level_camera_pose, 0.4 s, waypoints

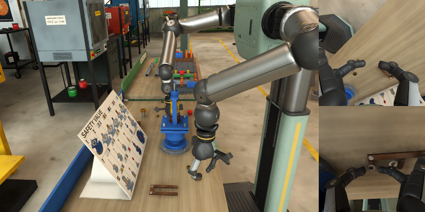R 62 645 1165, 14 99 -1, 8 0 100, 25, tips 0 -22 129, 23 102 129, 0 20 130, -23 101 131. L 132 559 668, 0 100 1, -77 1 -64, 27, tips 0 24 129, 23 -103 129, 0 -21 131, -23 -102 130. Base. Camera 1434, -2 40 91, 100 4 0
R516661541514599499508500600025t500500500i500500500m500500500r500500500 L533640417500600501423501436027t500500500i500500500m500500500r500500500 B500500500

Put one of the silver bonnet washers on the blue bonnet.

R516662541514599499508500600014t500505500i500500501m500493500r500501499 L533640417500600501424501435027m500501500r500499499
